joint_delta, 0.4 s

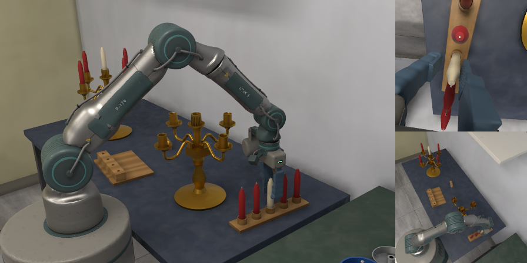R joints 20 43 94 0 43 -5, 590 -200 88, 0 0 -100, 25 97 0, 36. Torso joints 125. Base. Camera -385 -1073 841, 58 72 -39, 77 -64 -5

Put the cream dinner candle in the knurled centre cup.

R501505501497493501500 B500500500
